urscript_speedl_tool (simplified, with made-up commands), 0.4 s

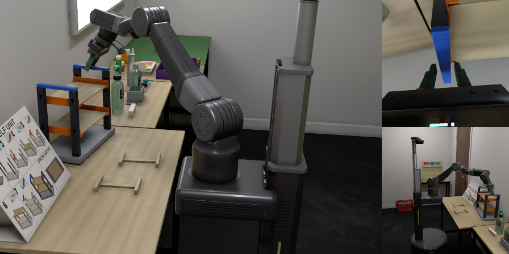R -401 592 2103, -49 86 13, -26 0 -96, 36. Base. Camera 1669, 1 37 93, 100 -3 0

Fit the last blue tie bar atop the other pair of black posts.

speedl(in_tool([-0.045, 0.005, -0.090, 0.00, 0.00, 0.00]), a=5)
rq_move(79)
set_base([0.000, 0.000, 0.000])
